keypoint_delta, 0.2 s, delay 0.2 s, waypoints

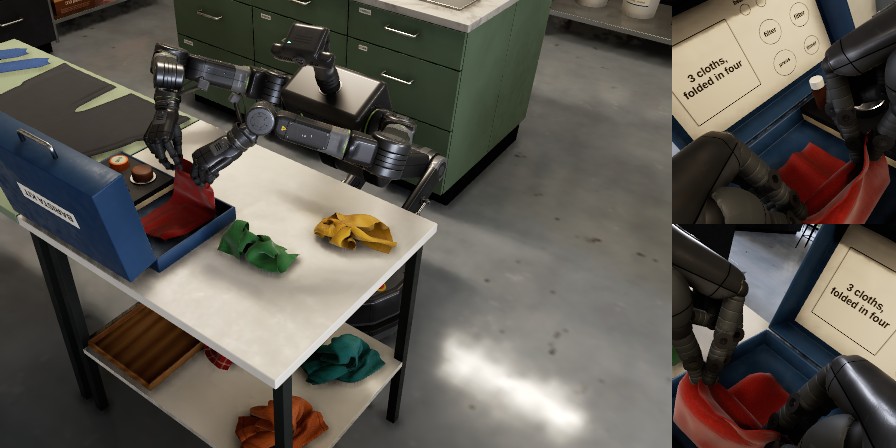R -367 920 1412, 22 96 -19, -29 -12 -95, 0, tips 16 39 125, 25 49 125, 5 50 124, -10 43 56, -22 42 51. L -291 922 1354, -26 95 18, 83 13 54, 0, tips 15 -41 126, 24 -48 125, 7 -52 128, -10 -43 56, -22 -42 51. Base. Camera 1044, 2 61 79, 100 -3 0

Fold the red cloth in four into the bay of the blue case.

R483512473497501499497501499t502523490i495487494m501490495r500500500l501500500 L481513471499499506499499506t502483495i498506498m499510495r500500500l500500500 B500500500
